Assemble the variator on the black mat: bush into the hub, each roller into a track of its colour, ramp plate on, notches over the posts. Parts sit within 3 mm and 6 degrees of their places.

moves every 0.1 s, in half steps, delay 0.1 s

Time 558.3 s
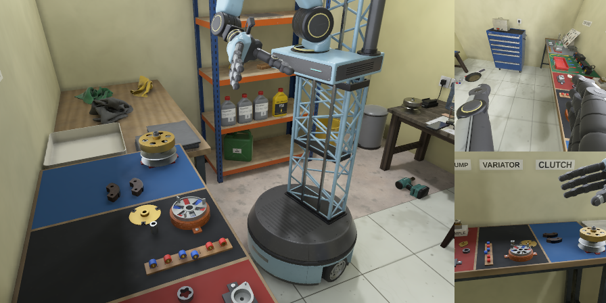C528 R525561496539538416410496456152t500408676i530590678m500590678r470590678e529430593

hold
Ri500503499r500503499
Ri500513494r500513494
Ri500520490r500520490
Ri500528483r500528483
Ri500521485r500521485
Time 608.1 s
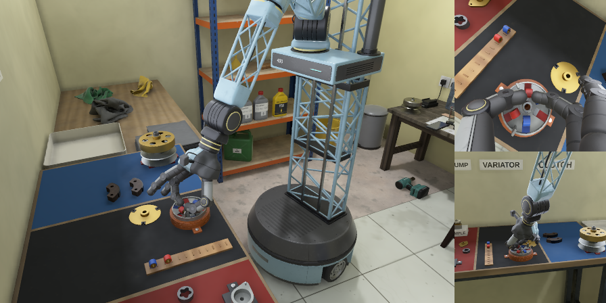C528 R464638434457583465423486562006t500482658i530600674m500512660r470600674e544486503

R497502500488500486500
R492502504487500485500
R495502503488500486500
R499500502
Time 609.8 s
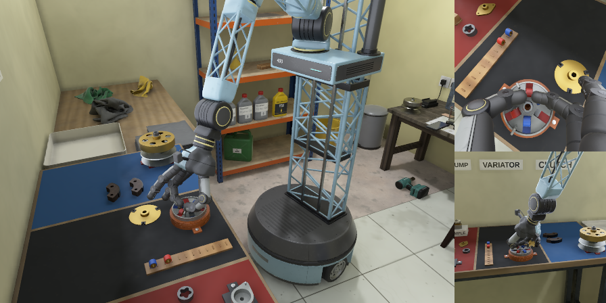C528 R463638434466584457422500563007t500482658i530600674m500512660r470600674e525484515

Rt500493500i500516490m500508500r500516490
Ri500516489m500508500r500516489
Ri500514490r500514490
R499490492500504500500t500499499i500510492m500503500r500510492
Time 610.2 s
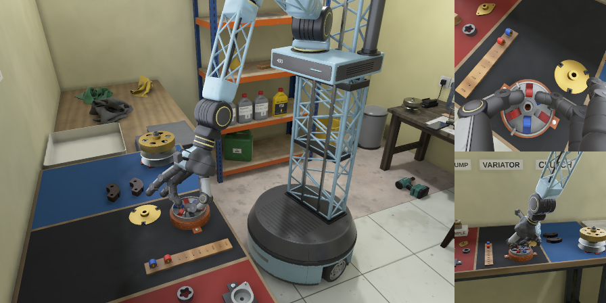C528 R463638434466584457422500563020t500476659i530614665m500519660r470614666e525484515

R498476480502508501500r500506495
R496474464502512504500i500502498r500502498
R494486452502518504500r500505496
R492498445501520506500i500503497
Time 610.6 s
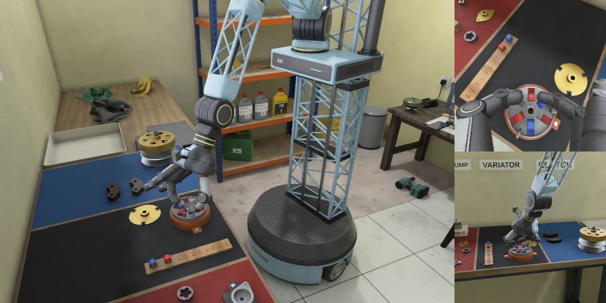C528 R463635430463584459425499566023t500475657i530621661m500522660r470621660e533484510

R492502443502522507500i500505496r500502498
R492500438502524507500e611576427
R494500429501526508500e607588434
R492500425503526510500i500503497e591600442
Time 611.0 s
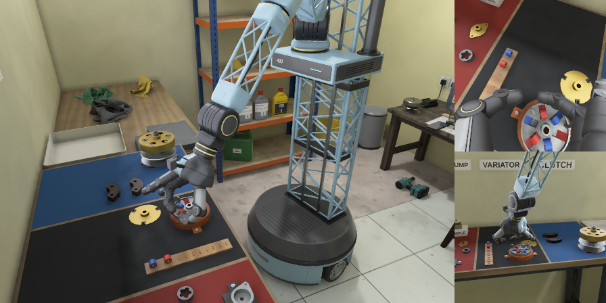C528 R461634419455583467436496577024t500475657i530622659m500522660r470624657e552495497

R493502421503526510500e574610451
R493500418503528510500e554618461
R495508425503526510500i500503497e535620471
R495516438501522508500e512612481
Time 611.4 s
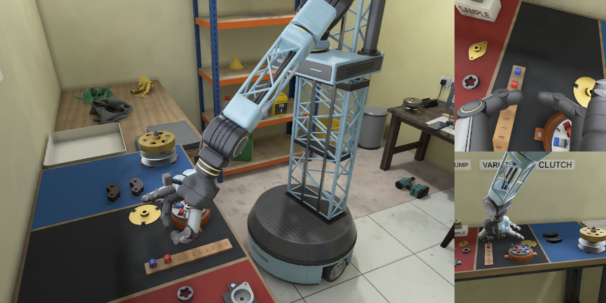C528 R459634403446581478452492588024t500475657i530622659m500522660r470624657e566516487

R500526462501514506500e499588489
R498530483499506504500e497556495
R498524499
R499512502
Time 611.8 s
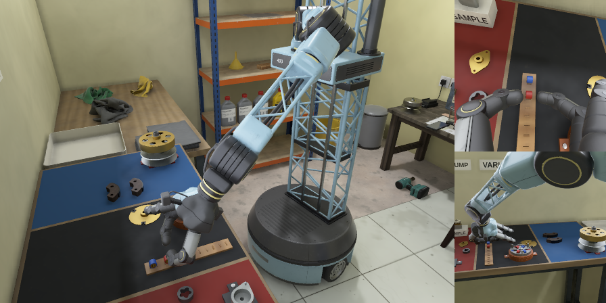C528 R459639394440579486463489592024t500475657i530622659m500522660r470624657e567534484

hold
hold
hold
hold
Ri500502498m500499500
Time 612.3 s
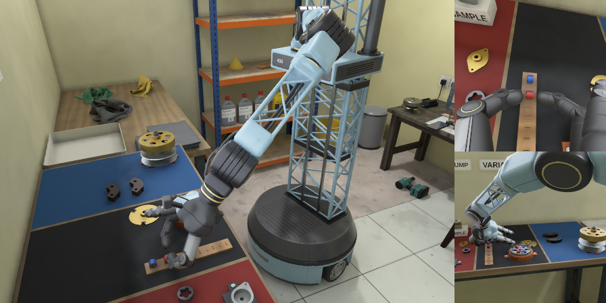C528 R459640394440578485463489592024t500475657i530622659m500522660r470624657e567535484

R500504503t500504501m500496500
R501510506t500505501m500495500
R499514504t500505500i500503497m500495500
R499512502t500504500m500495500
R499508502t500503500m500495500
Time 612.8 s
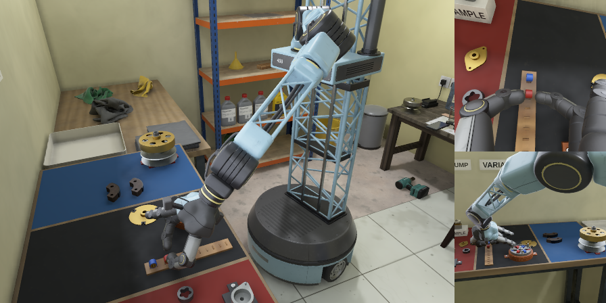C528 R459642394440578485463489592015t500479658i530621660m500518660r470624657e567536484

Rt500503500m500495500
R500500500t500504500m500495500
Rt500504500m500495500
Rt500500499m500498499
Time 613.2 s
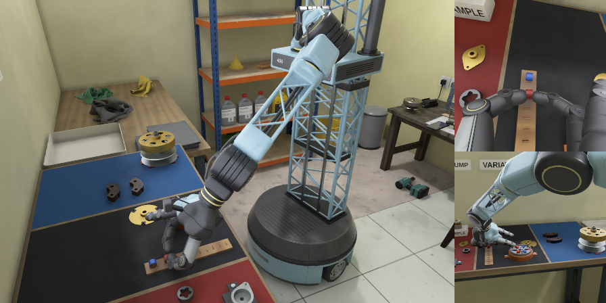C528 R459643394440578485463489592007t500482659i530621661m500513661r470624657e567537484

Rt500502498i500502498m500495497r500497503
Rt500502497i500497502m500494496r500493506
R500500500i500495504m500495497r500493506
R500492500i500495504r500492506
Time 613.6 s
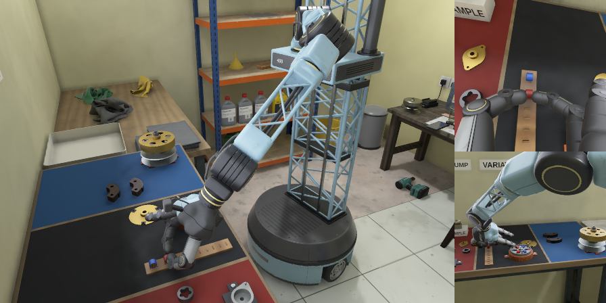C528 R459643394440578485463489592006t500482658i530618663m500512660r470622660e567537484

R500480500i500498502r500492506
R500458500i500499501r500492506
R499444504501498498500r500492505
R499450517504488495500
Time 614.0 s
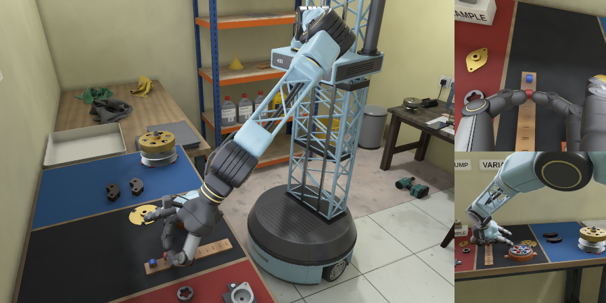C528 R459639394440578485463490592006t500482658i530612667m500512660r470612667e568534484

R498464529509476492500
R498482539511468489500r500496502
R499492540511466489500r500495503
R501498541511466489500
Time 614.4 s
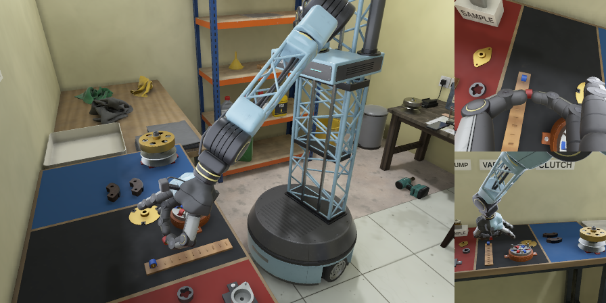C528 R459632399446582480449487585006t500482658i530611668m500512660r470606671e564517487

R502498540513466487500
R502498540513466487500
R499498540513466487500
R500498538513466487500
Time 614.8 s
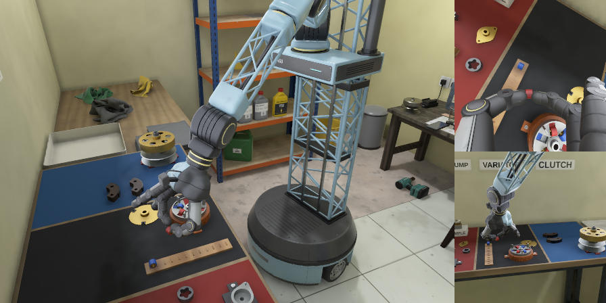C528 R459632408458588476429485569006t500482658i530611668m500512660r470601673e551503494

R500498538513468487500
R502498540513468487500
R500498538513466487500
R500498538513466487500
